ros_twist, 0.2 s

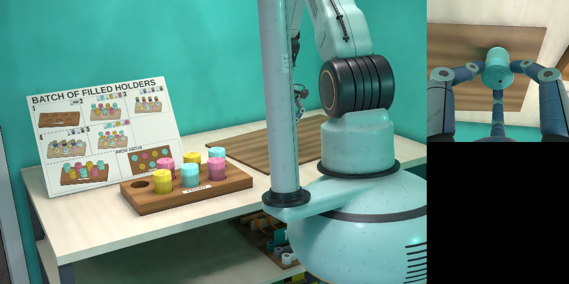R 467 -144 120, 2 0 -100, 36 93 0, 44, tips 0 -30 146, 25 14 146, -26 15 146. Base. Camera -820 696 602, 86 -40 -33, -44 -90 -5

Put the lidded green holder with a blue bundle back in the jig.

twist: {linear: {x: -0.004, y: 0.144, z: 0.163}, angular: {x: 0.04, y: -0.04, z: -0.04}}
gripper: {position: 0.029}
thumb: {thumb_x: 0.000, thumb_y: 0.000, thumb_z: 0.000}
index: {index_x: 0.000, index_y: 0.000, index_z: 0.000}
middle: {middle_x: 0.000, middle_y: 0.000, middle_z: 0.000}
cmd_vel: {linear: {x: 0.000, y: 0.000}, angular: {z: 0.00}}
